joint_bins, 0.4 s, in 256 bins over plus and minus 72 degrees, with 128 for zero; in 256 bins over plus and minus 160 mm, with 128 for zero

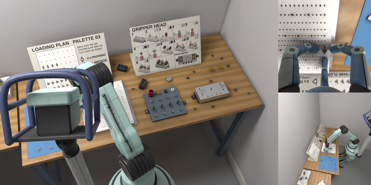R joints -17 35 101 -4 37 -38, 475 147 29, 1 0 -100, 53 85 0, 32, tips 0 -25 133, 21 12 133, -20 11 133. Torso joints 283. Base. Camera -429 115 1409, 53 -17 -83, -31 -95 -1

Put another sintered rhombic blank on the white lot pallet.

119 123 132 126 129 147 55 128 129 128 127 128 128 128 128 128 128 128 128 128
